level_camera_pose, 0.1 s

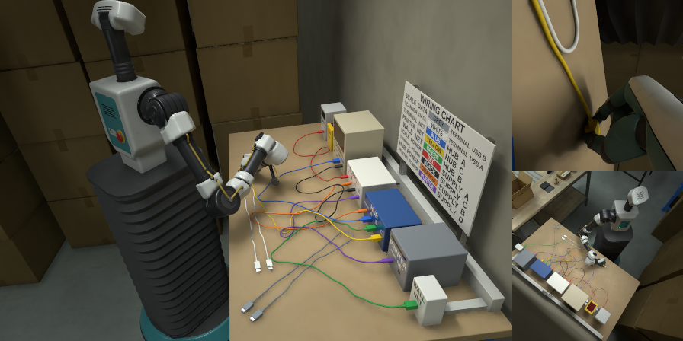R -105 805 1274, -5 69 72, -100 0 -7, 2, tips 15 36 124, 15 61 127, 7 44 67, -10 40 59, -21 40 53. Base. Camera 1658, -6 53 84, 99 10 0
R474701569495569572400500493002t500500500i500500500m500500500r500500500l500500500 B500500500

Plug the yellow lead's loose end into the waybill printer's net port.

R474698569495570572400500493000t504527488i507467483m500500497r500501498l500501498
